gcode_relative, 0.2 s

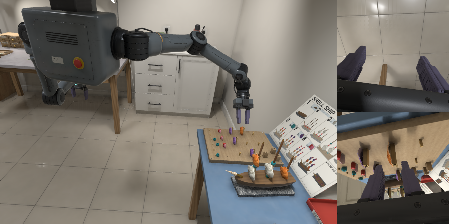R 231 -767 851, -62 -15 -77, 23 -97 0, 33. L 415 369 710, 0 0 -100, 0 100 0, 94. Base. Camera -758 -571 1430, 84 18 -51, 25 -97 6

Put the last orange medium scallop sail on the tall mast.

T1 G91 G1 X-6.0 Y-1.5 Z-21.1 A-0.1 B0.7 C-0.5 S32.8
